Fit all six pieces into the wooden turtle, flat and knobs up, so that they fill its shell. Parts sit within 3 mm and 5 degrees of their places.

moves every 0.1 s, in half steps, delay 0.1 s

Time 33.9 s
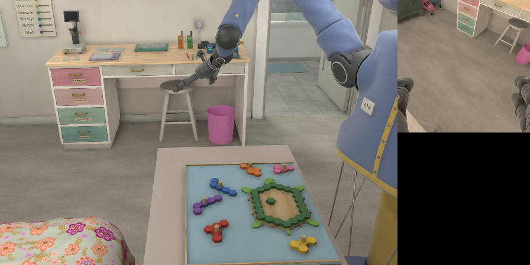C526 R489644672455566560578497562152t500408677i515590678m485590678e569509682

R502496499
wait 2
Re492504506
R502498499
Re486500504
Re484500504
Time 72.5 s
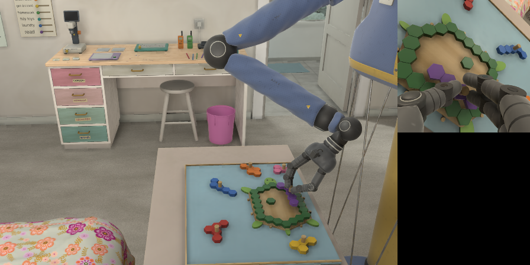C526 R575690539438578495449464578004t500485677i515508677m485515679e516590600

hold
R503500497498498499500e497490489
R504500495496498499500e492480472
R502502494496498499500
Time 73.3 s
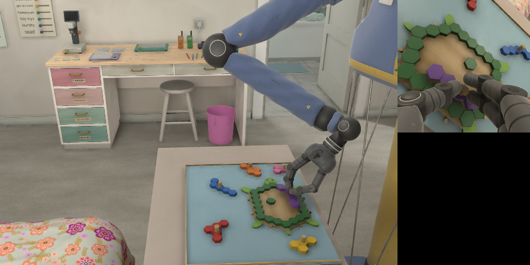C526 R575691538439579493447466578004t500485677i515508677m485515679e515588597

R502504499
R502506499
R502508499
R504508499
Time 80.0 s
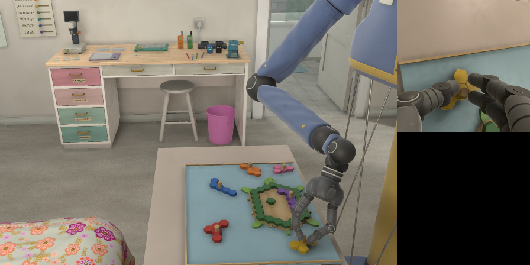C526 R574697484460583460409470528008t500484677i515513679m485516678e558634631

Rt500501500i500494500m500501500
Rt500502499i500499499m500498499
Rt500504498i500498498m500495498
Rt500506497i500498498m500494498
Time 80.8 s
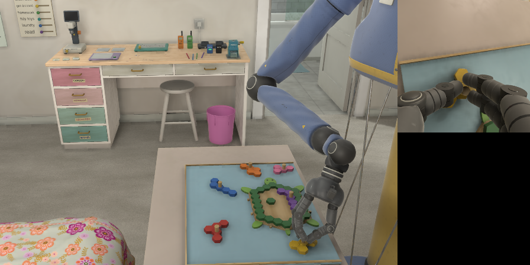C526 R574697484461583461409470528002t500488676i515507677m485516678e558634632

R502480501
R501464504500494500500
R497452511500486500500t500503499i500499500
R492454521499478502500i500498500m500499500e579532578
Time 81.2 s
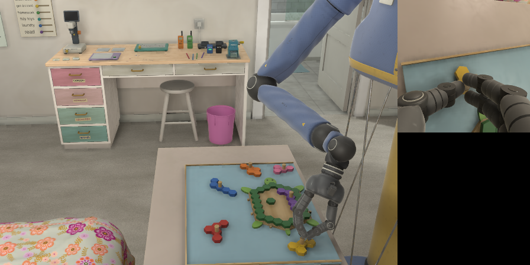C526 R574690485463583459408470524000t500491675i515507676m485511676e565636637

R487468530499470502500t500501502i500500502m500499502e582526581
R484482533499466502500
R482492539499462502500i500500501m500498501
R483498543499458502500m500501500e536496561
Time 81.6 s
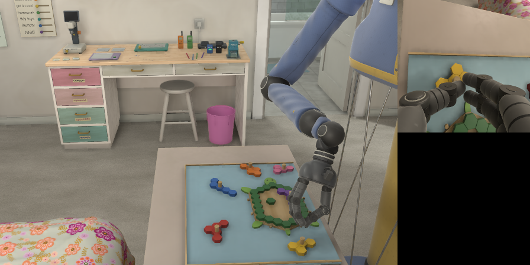C526 R571686492472583451405469502000t500492677i515507678m485510678e581641652

R485500537500464500500t500503498i500497498m500498499
R492500519500480500500t500506498i500495498m500496499
R501500502t500506498m500496499
Rt500502500i500498500m500499500
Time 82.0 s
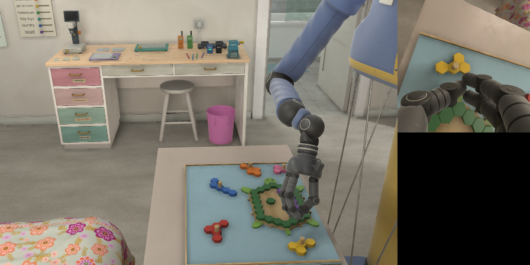C526 R569686497480582447406469487000t500494676i515506678m485508677e581639657

R502498499t500500499i500499500
Rt500500499
hold
Rt500502500i500498499
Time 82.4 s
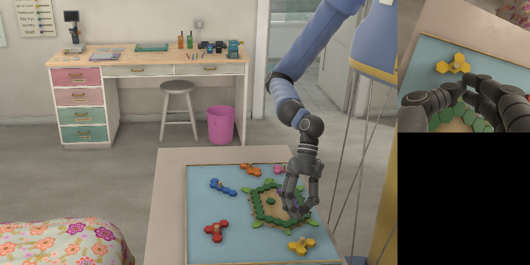C526 R569686497480582447406469487000t500493677i515506678m485508678e581639657

Rm500499500
hold
Rt500501499m500499500
Ri500499500m500501500
Rm500501500
Ri500498499m500500499
Rm500499500
Rm500499500
Rt500502499m500499500
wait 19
R504496495500502500500t500498500i500502500m500502500
R507496483500514500500t500490500i500509500m500508500
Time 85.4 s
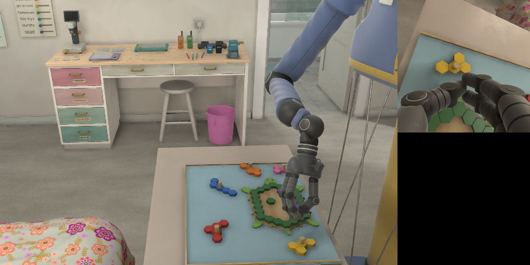C526 R569686497480582447406469487000t500493676i515506678m485508678e581639657

R512496468500526500500t500485500i500514500m500513500e517520472
R516500459500534500500t500487501i500513501e480506456
R516502453500538500500e434488441
R514506454500540500500i500504500e408474424
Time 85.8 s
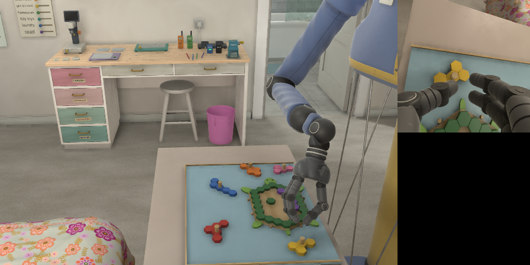C526 R571686488468583454405470511020t500478677i515521679m485521678e577641648

R515514458500536500500e400468414
R512518468500530500500t500499500e410466417
R506514481500518500500e445476446
R505508491e487494480
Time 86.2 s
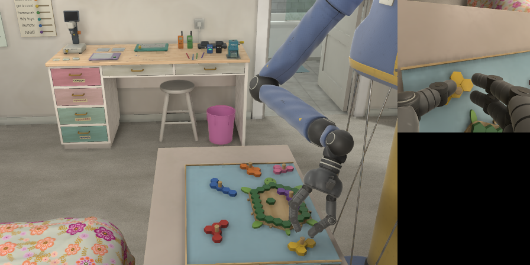C526 R572690482460583460409470528022t500477677i515522678m485521678e559634632

R507504498500502500500
hold
hold
R502498499
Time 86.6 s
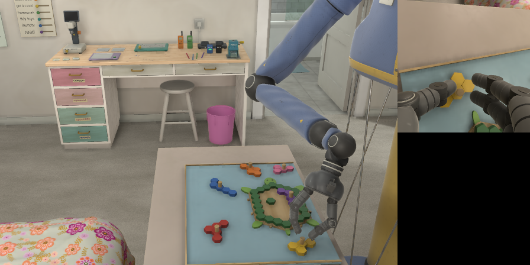C526 R573690482460582460409470529022t500477677i515522678m485521678e557633631

R502500499
R504506499
R504514499
R502520501
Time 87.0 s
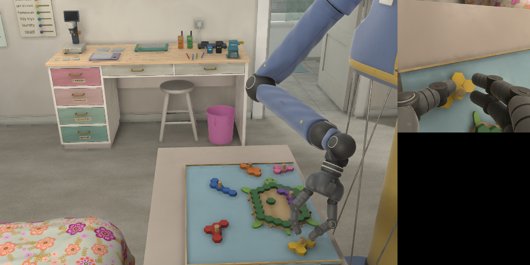C526 R573692482460583460409470529022t500477677i515522678m485521678e557633630

R500522500t500505500i500495500m500496501
R502522501
R504516499t500505500i500495500m500495500
R502508499t500505500i500495500m500494500
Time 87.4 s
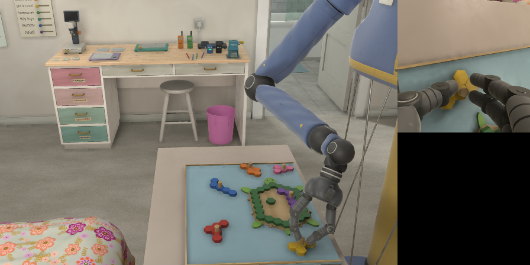C526 R573696482460582460409470529012t500482677i515517678m485517678e556633630

R502504499t500505500i500495500m500494500
Rt500505500i500495500m500494500
R502502501t500500499i500495500m500499499
Ri500495500
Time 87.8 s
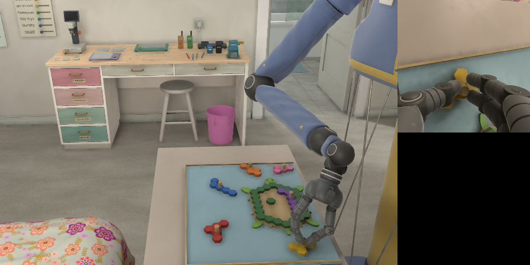C526 R573697482460583460409470529006t500485677i515512678m485515679e556633630

Rt500502499i500499499m500496498
R502498499t500506499i500499499m500494499
Rt500509498i500498498m500493498
hold
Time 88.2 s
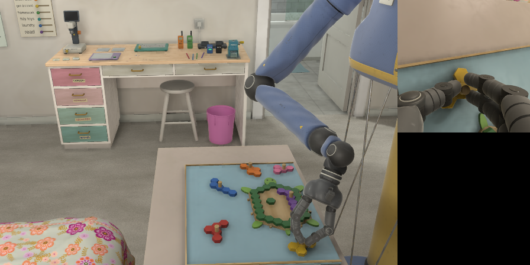C526 R573697482460583460409470529002t500487676i515509677m485513678e556633630

Ri500497499
Rt500503499i500499500m500497499
R502498499502504501500t500501500i500500501m500499500
R502498499502508501500t500499500i500502500m500501500
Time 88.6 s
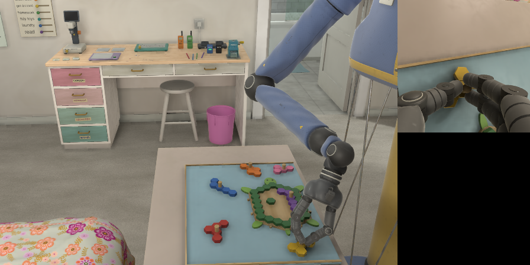C526 R573697482460583461409470529001t500487677i515508677m485513678e556633629

R502496499500510500500t500497500i500504500m500502500
R502494499500510500500t500496500i500505500m500504500
R502492499t500495500i500506501m500505500
R502492499t500492500i500509501m500507500
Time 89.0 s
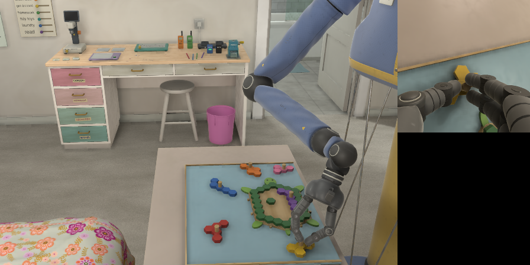C526 R573697482457583463411470535009t500483677i515513677m485517679e554632626

R502494499i500508501
hold
Ri500503500
hold
R502494499i500501500
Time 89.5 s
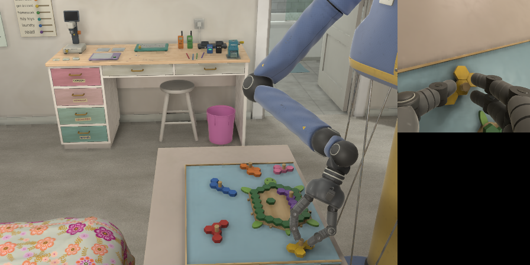C526 R573696482457583464411470535022t500477677i515521678m485522679e554632626

R502476499
R502458499
R501454498500496500500
R499464496500492500500
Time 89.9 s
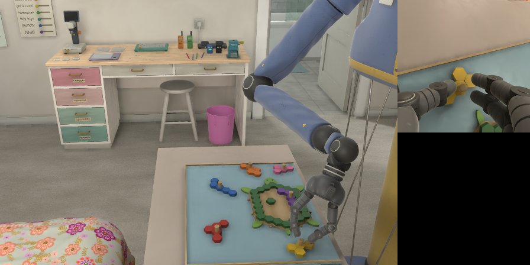C526 R573690482458583463411470535022t500477677i515521678m485522679e556633627

R501488496500490500500
R502508494499490502500
R501516496
R499510498
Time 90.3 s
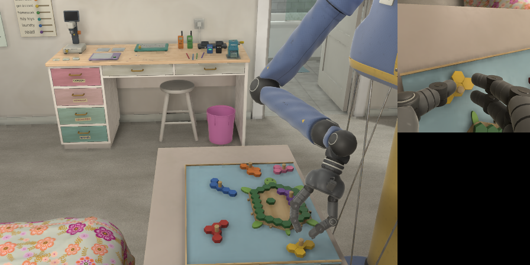C526 R572689481460583461409470528022t500477677i515521678m485522679e561636630

hold
hold
hold
R501506498
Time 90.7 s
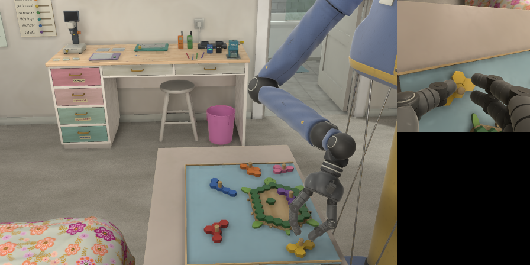C526 R572690481460583460409470528022t500477677i515521678m485522679e560635630

R499514496
R499520496
R501524498t500505500i500496500m500495499
R502522499i500495500m500494499
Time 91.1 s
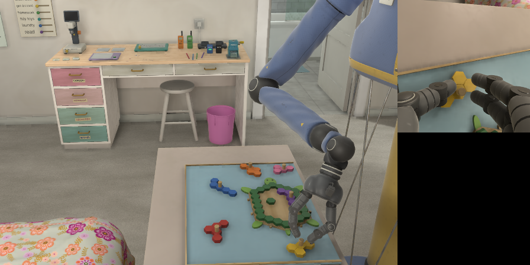C526 R572693481460583461409470528022t500477677i515521678m485522679e560636630

R502516499t500505500i500495500m500494500e501498504
R502510499t500505500i500495500m500495500e501500504
R502506501t500505500i500495500m500495500e505502506
Rt500505500i500495500m500494500e507504506
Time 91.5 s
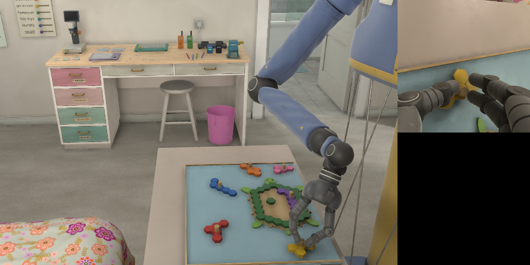C526 R572697481460583460409470528010t500483677i515515678m485515678e559635630

Rt500500499i500495500m500500499
R502498499t500499499i500495500m500500499
Rt500502499i500498500m500497499
Rt500506499i500499499m500495499
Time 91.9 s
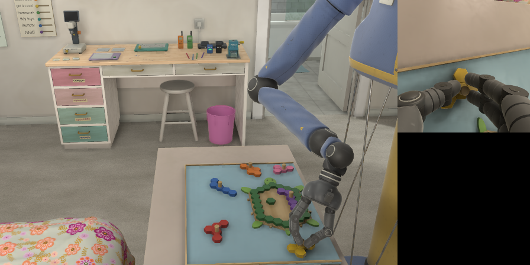C526 R572697481460583460409470528006t500484677i515509678m485515678e560635630

Rt500508498i500498498m500493498
hold
hold
R502486499t500503499i500499500m500496499
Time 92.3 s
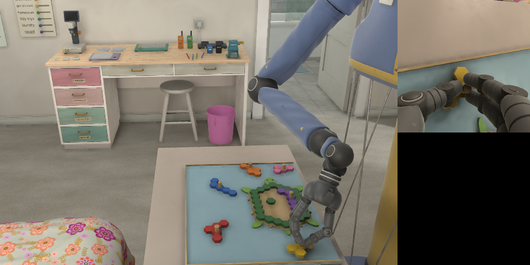C526 R572697481460583460409470528001t500487676i515508677m485513678e560635630

R501472502500498500500i500500501
R497456511500488500500
R495452524499478502500e563524575
R491462537499468504500e569518590
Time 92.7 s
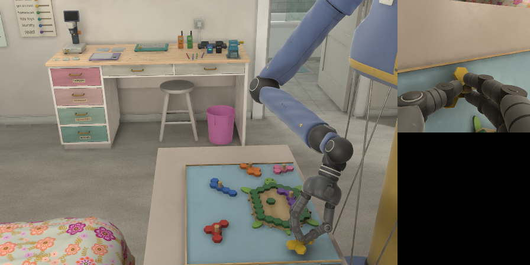C526 R571691482462583458408470523001t500487676i515508678m485513678e568638638

R485478542497462503500i500499499m500495498e563510590
R482490547498456501500t500504498e546498585
R479496556497448503500t500505498i500498499e500468584
R476500566499438504500m500494498
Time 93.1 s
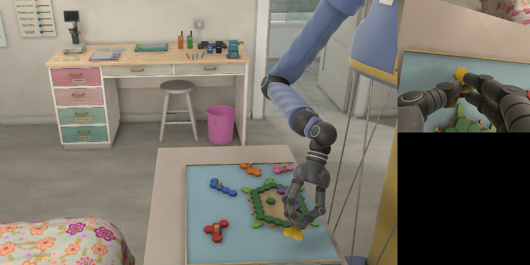C526 R568686491474581448405468497001t500487676i515508677m485513678e575637655

R474502574498434501500
R474502574498434499500
R472502571498434499500
R476504568498434501500
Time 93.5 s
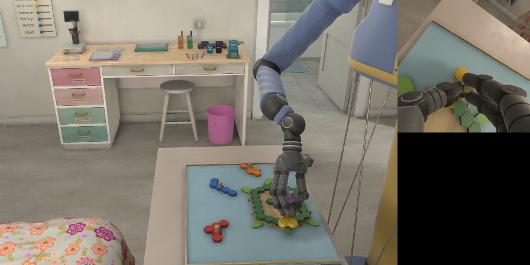C526 R563687508501580440420465451000t500487676i515507677m485513678e564622671

R474508565496436499500
R475512562496440499500e446438521
R480512546498452499500
R486512531498468499500
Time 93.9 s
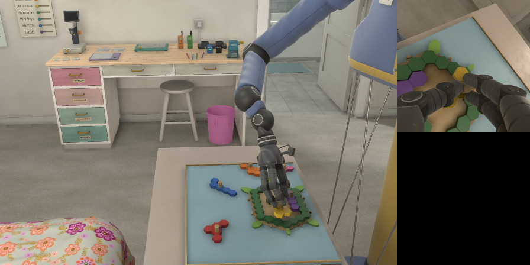C526 R559689520523579443444462426000t500487676i515507677m485513678e554610676

R494508513501482498500
R499504504i500501500m500495498
Rt500504498
Rt500504499m500496499
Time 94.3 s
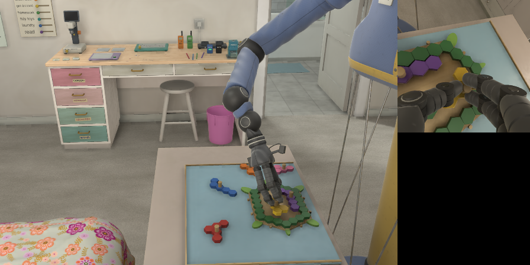C526 R558691523530578445452463420000t500487676i515507677m485513678e552609675

hold
hold
R501500502499502498500t500501499
R498500506499504496500t500501500
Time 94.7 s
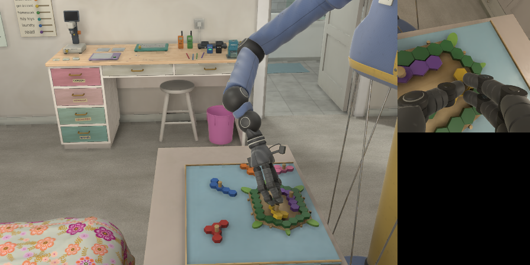C526 R558691523530578445452463421000t500491675i515508677m485509677e552609675

R498504506499504496500i500499500m500498499
R499504504499504496500t500502499
R501506502t500502499i500498500m500498499
R502506501t500502499m500498500
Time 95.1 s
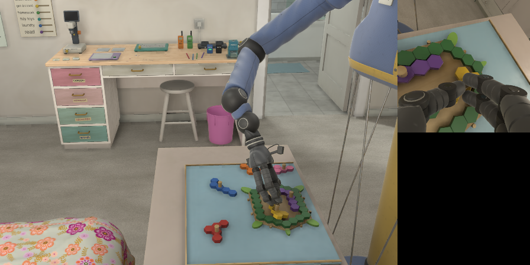C526 R557692524531577444448464422000t500492675i515507677m485508677e553609677

R502506499t500502499i500498499
R502508499
R502510501m500498499
R502514501t500500501i500500501m500501500
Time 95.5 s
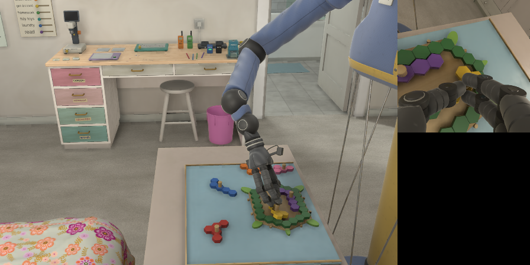C526 R557693524531576444448464422000t500492675i515507676m485507677e554609677

Rt500501500i500498501m500499500
R502498499500500500500t500502499
Ri500498500m500498499
Ri500497499
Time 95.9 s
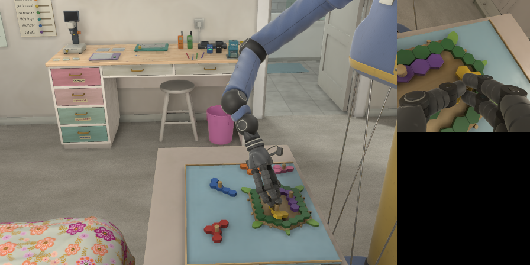C526 R557693524532576443448463423000t500492675i515507677m485507677e554610677

Rt500503499m500498499
Ri500498500
R502494501t500501500i500499500m500499500
R502482501t500495501i500505501m500505501
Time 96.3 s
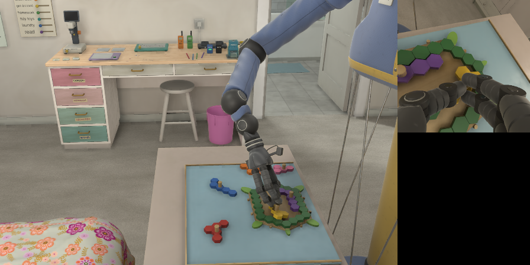C526 R557693524532576443448463423000t500493675i515506677m485506677e554609677

R502468499499504502500t500487501i500513501m500512501
R506456495499512504500t500485501i500515501m500514501
R510456495496524505500m500511501
R515468492494536507500
